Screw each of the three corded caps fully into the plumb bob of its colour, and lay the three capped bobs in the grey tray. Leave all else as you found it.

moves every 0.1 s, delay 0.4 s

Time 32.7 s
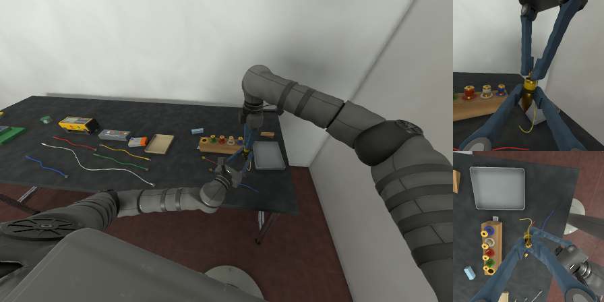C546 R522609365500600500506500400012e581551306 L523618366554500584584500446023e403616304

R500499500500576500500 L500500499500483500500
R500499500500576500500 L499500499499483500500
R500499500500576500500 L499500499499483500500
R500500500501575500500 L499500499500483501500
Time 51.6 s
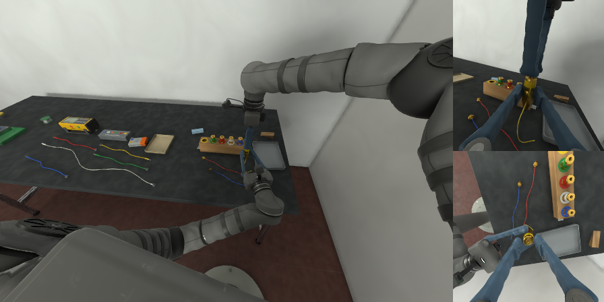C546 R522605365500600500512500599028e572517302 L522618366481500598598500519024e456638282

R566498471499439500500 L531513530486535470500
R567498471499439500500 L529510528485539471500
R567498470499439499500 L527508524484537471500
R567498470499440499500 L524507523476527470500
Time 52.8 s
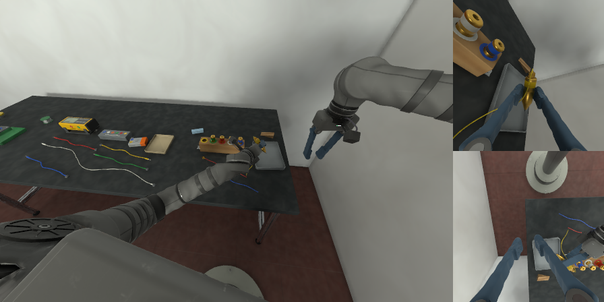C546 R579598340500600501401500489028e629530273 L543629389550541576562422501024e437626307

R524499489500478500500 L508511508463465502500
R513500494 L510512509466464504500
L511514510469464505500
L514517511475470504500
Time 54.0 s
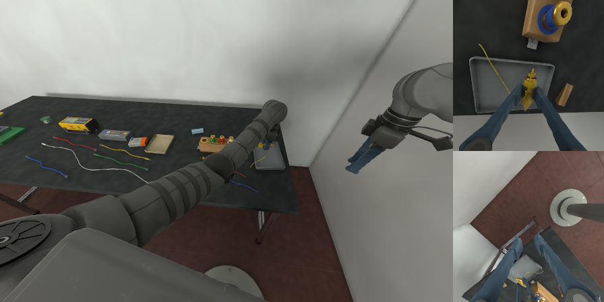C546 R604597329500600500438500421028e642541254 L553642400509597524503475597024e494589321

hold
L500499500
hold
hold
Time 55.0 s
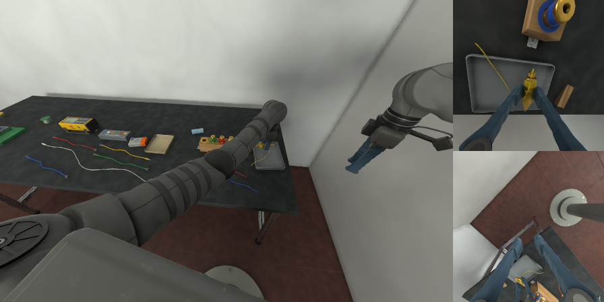C546 R604597329500600500438500421028e642541254 L554643401509597524502476597024e494586322

L499515500
L499511500
L500507500500500500510
L500504500500500500508
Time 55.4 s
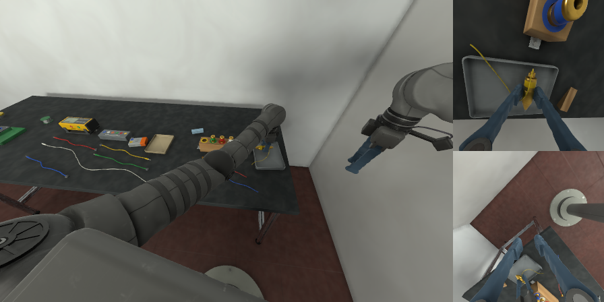C546 R604597329500600500438500421028e642541254 L553648401509597524502476597024e494587322

hold
hold
hold
hold
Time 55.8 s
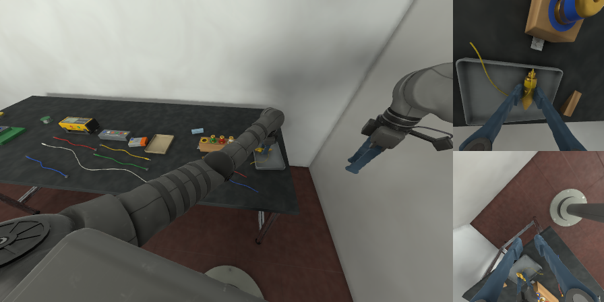C546 R604597329500600500438500421028e642541254 L553651401509597524502476597024e494588321

hold
hold
hold
hold
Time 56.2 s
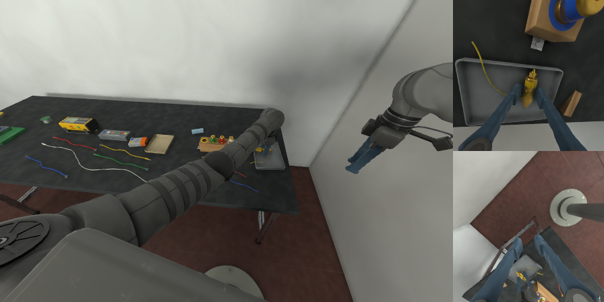C546 R604597329500600500438500421028e642541254 L553651401509597524502476597032e494588322

R500500500500489500500 L500488500
R500500500500479500500 L499477499500500499497
R500500500500470500500 L493471496499499493500
R500500500500467499500 L484473493498498486500
R500500500500466499500 L476476491498497481500
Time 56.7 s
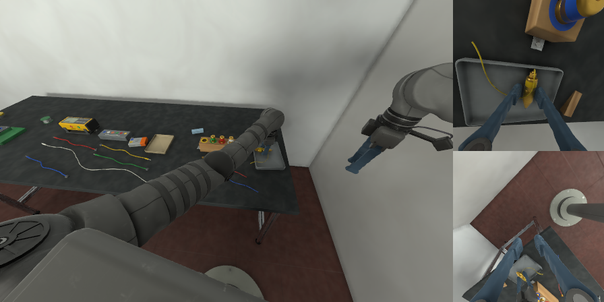C546 R604597329500600500438500421028e642541254 L553651401509597524502476597032e494588322

R500500500500464499500 L467477489498496474500
R500500500500459500500 L457480484496496466500
R500500500500455500500 L445483480493494458500
R500500500500455500500 L435484477486489454500e460554463
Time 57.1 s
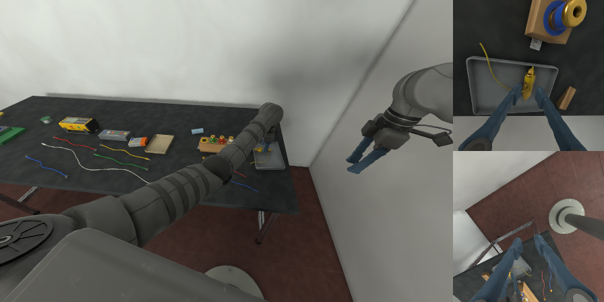C546 R604600328500600500461500408028e643546254 L552647398515596523499477597029e491597318

R500500500500459500500 L431483476477484455500e465540472
R500500500500469500500 L436483477465480465500
R500500500500478499500 L445484480455478476500
L456485484448477488500e456496524
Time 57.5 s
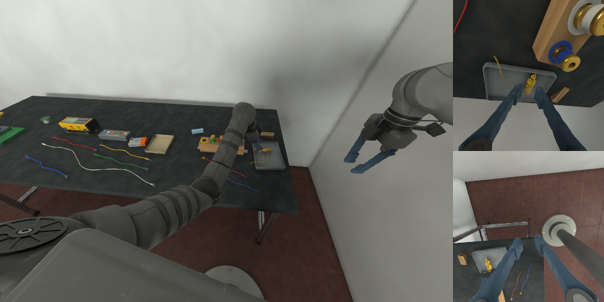C546 R604597329500600500503500400028e642546255 L541637395545587521488483598029e480613311

L463487488444476498500e435490534
R500500500500498500500 L468489490443476506500e423483539
L470492490443475512500e426474540
L470495492445473518500e435468537
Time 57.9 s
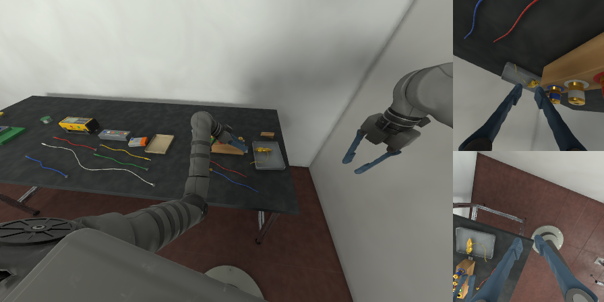C546 R604597329500600500540500409028e642549256 L521632388574566510468522592029e471623305

L468498493449470522500e444464534
L465501497455466528500e451463529
L463504499461463532500e457463525
L461509503471460536500e462466520
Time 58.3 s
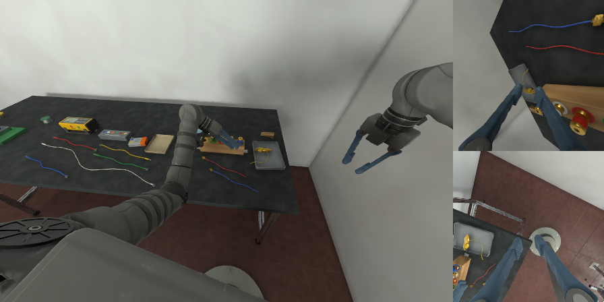C546 R604597329500600500545500411028e642549256 L511628384573567490447566554029e450619316

L460513506480458539500e467469516
L459517509490456541500e471475510
L458520511499454541500e476480507
L457524511505454539500e479488502
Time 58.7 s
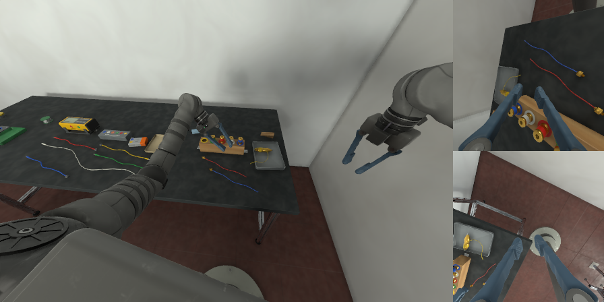C546 R604597329500600500545500411028e642549256 L500628383559577476420560496029e434608325

L457528510509455535500e479489500
L461531507508462526500e478493498
L466533504506470516500
L476528500503481508500
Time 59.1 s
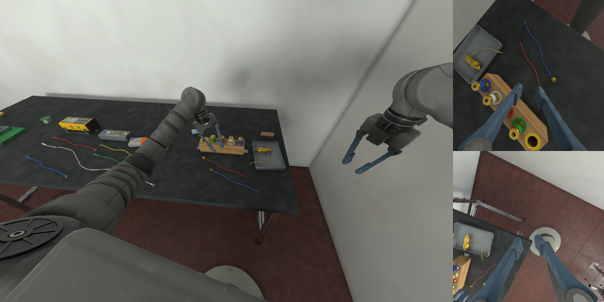C546 R604597329500600500545500411028e642549256 L488633385531594484416519449029e424599330

L484521499501489503500
L492512499
hold
L499502500500499500500
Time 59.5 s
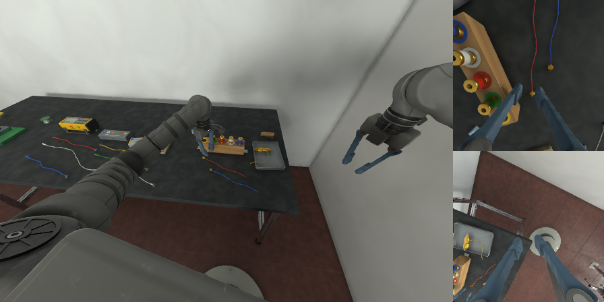C546 R604597329500600500545500411028e642549256 L475642388503600499443501418029e418596329

hold
hold
L500500500
hold
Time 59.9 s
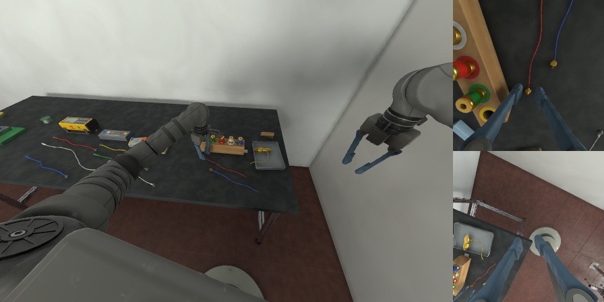C546 R604597329500600500545500411028e642549256 L471648387500600500452500412029e415598327

hold
L500506500
L500512500
L500517500
L500518500
L499515500
L499511499500500500471
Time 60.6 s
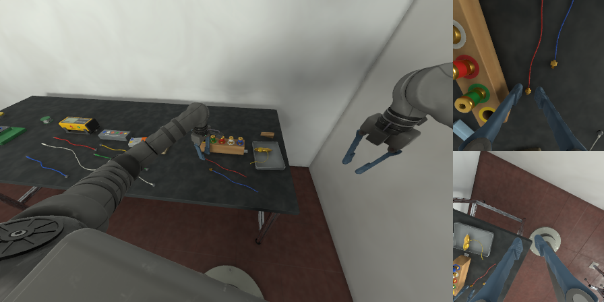C546 R604597329500600500545500411028e642549256 L471648387500600500452500412029e415598327

L500506500
L500504500
hold
hold
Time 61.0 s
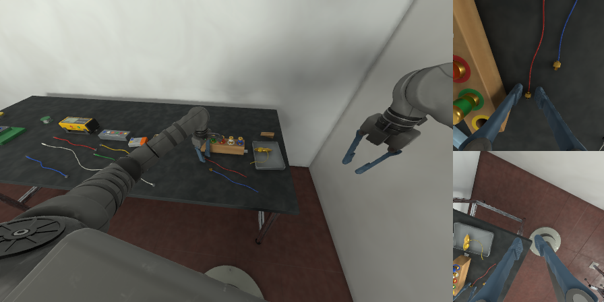C546 R604597329500600500545500411028e642549256 L471653387500600500452500412029e416601326

hold
hold
hold
L500492500503508500500
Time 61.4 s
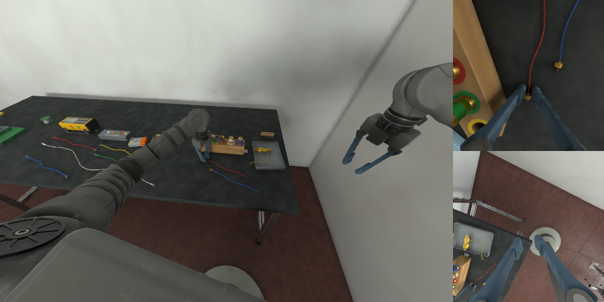C546 R604597329500600500545500411028e642549256 L471655387500600500452500412013e416601325

L500482501506517500500
L502473502511529501500
L503470504514538503500e488501494
L506473505516545505500e490505492
L508476506518548508500
L509480507519551511500
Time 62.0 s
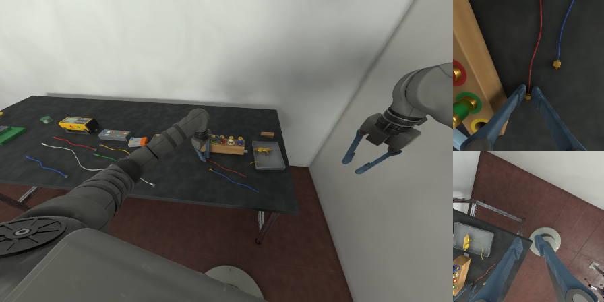C546 R604597329500600500545500411028e642549256 L471653387500600503446502416012e415601325

L511483508520552514500
L512485508521553517500
L512486508521552520500
L512487508522551523500
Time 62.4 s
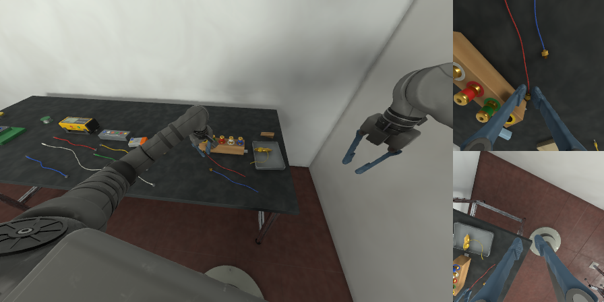C546 R604597329500600500545500411028e642549256 L472644389501598519415511449012e411602323

L512487508522550526500
L513487508522549529500
L513487508522547532500
L513487508522545534500
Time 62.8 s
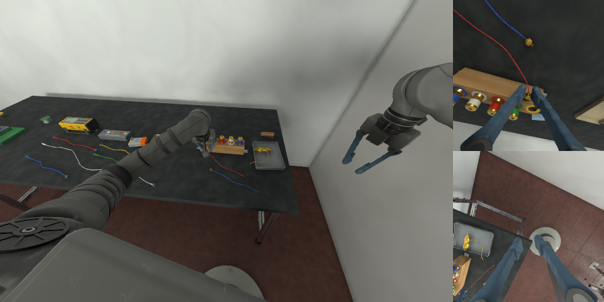C546 R604597329500600500545500411028e642549256 L476639391502592540400500505012e408603321

L513487508522542536500
L512487508522540539500
L513487508522538541500
L513486508523536543500
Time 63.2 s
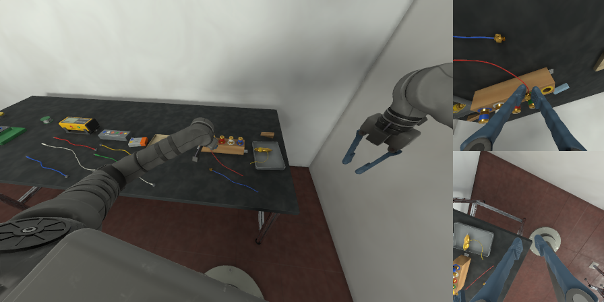C546 R604597329500600500545500411028e642549256 L480635394502580560421465550012e405602319

L512487507523533545500
L512486507523530546500e501486510
L513486507523527548500e504485512
L513486507523524550500e508486513
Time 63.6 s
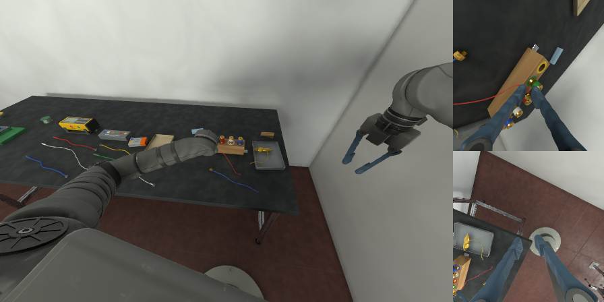C546 R604597329500600500545500411028e642549256 L484631397503565576471428563012e403599321

L512487507523521551500e510487513
L512488508523518552500e513488514
L511490509523515552500e515489514
L511492510522512551500e518490514
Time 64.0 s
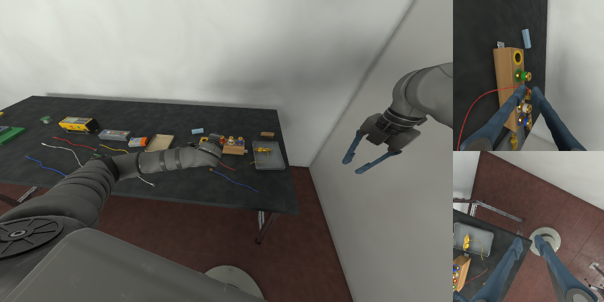C546 R604597329500600500545500411028e642549256 L488627399504545589531415542012e403594324

L509495511521509548500e519492513
L507500513518506542500e519494511
L504505514515503535500e518496509
L502507512510502525500
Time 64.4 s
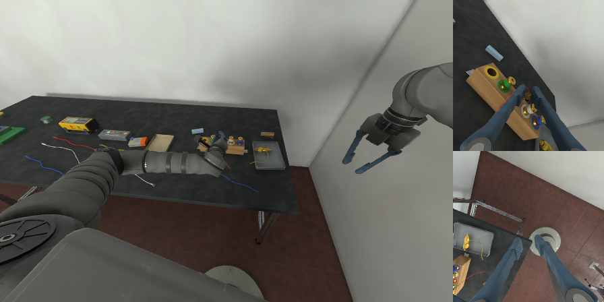C546 R604597329500600500545500411028e642549256 L491623402505524597580441511012e407591328

L501505509507501517500
L501504505
hold
hold
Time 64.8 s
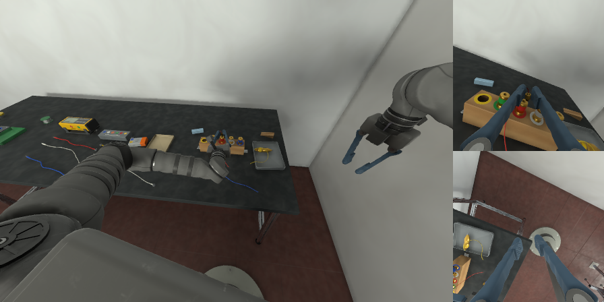C546 R604597329500600500545500411028e642549256 L494622405506505600599485495012e413588332

hold
hold
L499502501
L499504501
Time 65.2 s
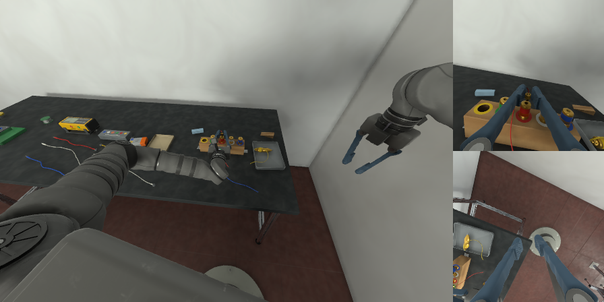C546 R604597329500600500545500411028e642549256 L494624408506500600600500494012e415588333

L499506501
L500506500
L500505500
L500504500
L500503500
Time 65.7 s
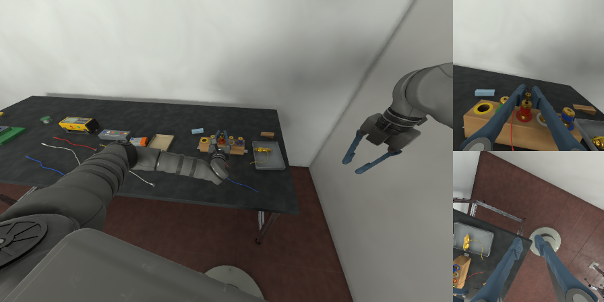C546 R604597329500600500545500411028e642549256 L494625408506500600600500494012e415588333

hold
hold
L500502500500500500517
hold
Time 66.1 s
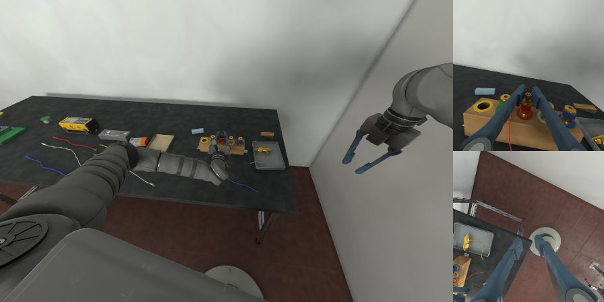C546 R604597329500600500545500411028e642549256 L494626408506500600600500494012e416589333

hold
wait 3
L500501500
L500506500
L500513499
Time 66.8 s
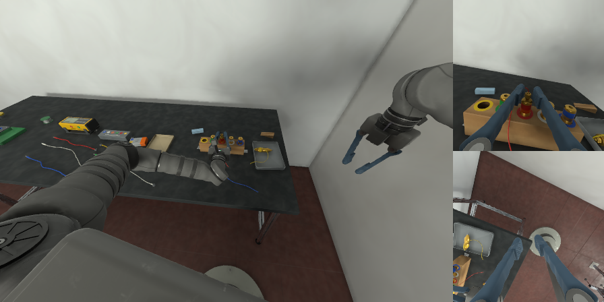C546 R605600327500600500545500411028e643552255 L494630406506500600600500494029e416593331

L500520499
L500522499
L500519500
L500514500500500500471
L501508500
